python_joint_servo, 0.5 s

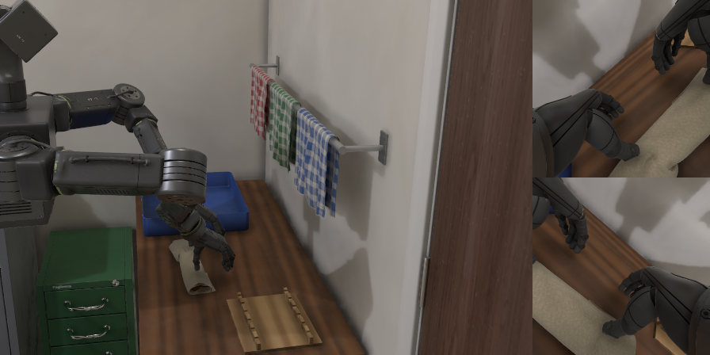R joints 94 22 -125 112 36 -58 116, 477 -17 46, -3 13 -99, 100 5 -2, 57, tips 13 4 105, 18 74 105, 3 74 105, -11 74 102, -23 75 92. L joints 90 44 -121 116 34 -47 92, 484 113 45, -5 -12 -99, -98 19 3, 55, tips 13 -5 104, 18 -73 105, 3 -73 105, -11 -74 102, -23 -75 91. Torso joints 702. Base. Camera 205 -1436 781, 26 91 -33, 96 -27 2
right.servo_j([1.634, 0.378, -2.188, 1.952, 0.629, -1.012, 2.021])
right.gripper.move(0.057)
right.move_thumb(0.013, 0.004, 0.105)
right.move_index(0.018, 0.074, 0.105)
right.move_middle(0.003, 0.074, 0.105)
right.move_ring(-0.011, 0.074, 0.102)
right.move_little(-0.023, 0.075, 0.092)
left.servo_j([1.566, 0.762, -2.116, 2.021, 0.595, -0.829, 1.601])
left.gripper.move(0.055)
left.move_thumb(0.013, -0.005, 0.104)
left.move_index(0.018, -0.073, 0.105)
left.move_middle(0.003, -0.073, 0.105)
left.move_ring(-0.011, -0.074, 0.102)
left.move_little(-0.023, -0.075, 0.091)
torso.move(0.702)
base.move(0.000, 0.000, 0.000)

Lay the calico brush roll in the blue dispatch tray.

right.servo_j([1.643, 0.384, -2.182, 1.973, 0.609, -1.036, 2.031])
right.move_index(0.018, 0.073, 0.105)
right.move_ring(-0.011, 0.075, 0.102)
left.servo_j([1.570, 0.772, -2.105, 2.040, 0.576, -0.843, 1.609])
left.gripper.move(0.056)
left.move_little(-0.023, -0.076, 0.092)
